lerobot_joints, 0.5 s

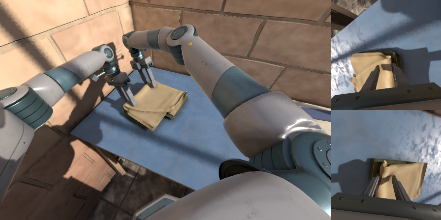R joints 94 14 -120 40 -67 97 84, 730 -268 57, -33 -18 -93, -82 -44 38, 46. L joints 83 -3 -86 50 104 -92 -9, 644 -112 58, -33 -18 -93, 82 43 -38, 46. Torso joints 643. Base. Head -29 49. Camera 127 -39 565, 57 -32 -76, -48 -88 0
{"right_j1.pos": 94.3, "right_j2.pos": 14.0, "right_j3.pos": -119.8, "right_j4.pos": 40.2, "right_j5.pos": -67.3, "right_j6.pos": 97.0, "right_j7.pos": 83.7, "right_grip.pos": 36, "left_j1.pos": 83.5, "left_j2.pos": -3.3, "left_j3.pos": -85.9, "left_j4.pos": 49.6, "left_j5.pos": 103.7, "left_j6.pos": -92.5, "left_j7.pos": -9.1, "left_grip.pos": 36, "t1.pos": 642.8, "forward.pos": 0.0, "left.pos": 0.0, "turn_left.pos": 0.0, "pan.pos": -28.7, "tilt.pos": 48.8}

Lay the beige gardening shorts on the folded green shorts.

{"right_j1.pos": 98.4, "right_j2.pos": 20.9, "right_j3.pos": -119.7, "right_j4.pos": 54.6, "right_j5.pos": -67.5, "right_j6.pos": 88.2, "right_j7.pos": 90.0, "right_grip.pos": 36, "left_j1.pos": 85.4, "left_j2.pos": -2.0, "left_j3.pos": -88.1, "left_j4.pos": 57.3, "left_j5.pos": 99.6, "left_j6.pos": -89.8, "left_j7.pos": -2.9, "left_grip.pos": 36, "t1.pos": 644.6, "forward.pos": -0.1, "left.pos": 0.0, "turn_left.pos": 0.0, "pan.pos": -28.5, "tilt.pos": 48.8}
